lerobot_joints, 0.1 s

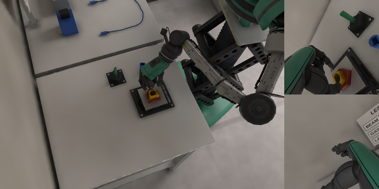R joints 52 58 -26 122 -112 44 -82, 511 -104 452, 23 95 -20, 97 -24 -1, 96, tips 15 -12 123, 21 106 124, 4 106 125, -13 107 122, -28 104 102. L joints 43 53 -59 126 18 -98 57, 430 228 81, -4 36 -93, -99 -11 0, 26, tips 15 -18 124, 15 -73 125, 6 -45 65, -10 -42 58, -22 -41 52. Torso joints 317. Base. Camera 582 641 929, -12 -41 -91, -98 19 4
{"right_j1.pos": 51.6, "right_j2.pos": 58.3, "right_j3.pos": -25.8, "right_j4.pos": 122.5, "right_j5.pos": -111.8, "right_j6.pos": 44.5, "right_j7.pos": -81.8, "right_grip.pos": 100, "right_thumb_x.pos": 14.9, "right_thumb_y.pos": -12.0, "right_thumb_z.pos": 123.1, "right_index_x.pos": 21.1, "right_index_y.pos": 105.6, "right_index_z.pos": 124.2, "right_middle_x.pos": 3.9, "right_middle_y.pos": 106.3, "right_middle_z.pos": 125.3, "right_ring_x.pos": -12.5, "right_ring_y.pos": 106.7, "right_ring_z.pos": 121.6, "right_little_x.pos": -28.1, "right_little_y.pos": 104.4, "right_little_z.pos": 102.2, "left_j1.pos": 42.7, "left_j2.pos": 53.1, "left_j3.pos": -59.2, "left_j4.pos": 126.0, "left_j5.pos": 17.9, "left_j6.pos": -98.2, "left_j7.pos": 56.7, "left_grip.pos": 27, "left_thumb_x.pos": 14.8, "left_thumb_y.pos": -17.5, "left_thumb_z.pos": 124.2, "left_index_x.pos": 14.8, "left_index_y.pos": -72.6, "left_index_z.pos": 125.2, "left_middle_x.pos": 6.4, "left_middle_y.pos": -44.5, "left_middle_z.pos": 64.6, "left_ring_x.pos": -9.8, "left_ring_y.pos": -41.7, "left_ring_z.pos": 57.6, "left_little_x.pos": -21.6, "left_little_y.pos": -41.1, "left_little_z.pos": 51.9, "t1.pos": 317.4, "forward.pos": 0.0, "left.pos": 0.0, "turn_left.pos": 0.0}

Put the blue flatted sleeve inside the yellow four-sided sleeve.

{"right_j1.pos": 51.6, "right_j2.pos": 58.3, "right_j3.pos": -25.8, "right_j4.pos": 122.4, "right_j5.pos": -111.8, "right_j6.pos": 44.5, "right_j7.pos": -81.9, "right_grip.pos": 100, "right_thumb_x.pos": 14.9, "right_thumb_y.pos": -12.0, "right_thumb_z.pos": 123.1, "right_index_x.pos": 21.1, "right_index_y.pos": 105.6, "right_index_z.pos": 124.3, "right_middle_x.pos": 3.9, "right_middle_y.pos": 106.3, "right_middle_z.pos": 125.3, "right_ring_x.pos": -12.6, "right_ring_y.pos": 106.7, "right_ring_z.pos": 121.6, "right_little_x.pos": -28.1, "right_little_y.pos": 104.4, "right_little_z.pos": 102.2, "left_j1.pos": 46.4, "left_j2.pos": 47.4, "left_j3.pos": -62.4, "left_j4.pos": 126.1, "left_j5.pos": 17.6, "left_j6.pos": -99.5, "left_j7.pos": 53.3, "left_grip.pos": 29, "left_thumb_x.pos": 14.9, "left_thumb_y.pos": -17.0, "left_thumb_z.pos": 124.2, "left_index_x.pos": 14.8, "left_index_y.pos": -75.9, "left_index_z.pos": 125.1, "left_middle_x.pos": 6.4, "left_middle_y.pos": -43.5, "left_middle_z.pos": 71.7, "left_ring_x.pos": -9.9, "left_ring_y.pos": -40.5, "left_ring_z.pos": 62.6, "left_little_x.pos": -21.8, "left_little_y.pos": -40.3, "left_little_z.pos": 55.3, "t1.pos": 317.5, "forward.pos": -0.1, "left.pos": -0.1, "turn_left.pos": 0.0}
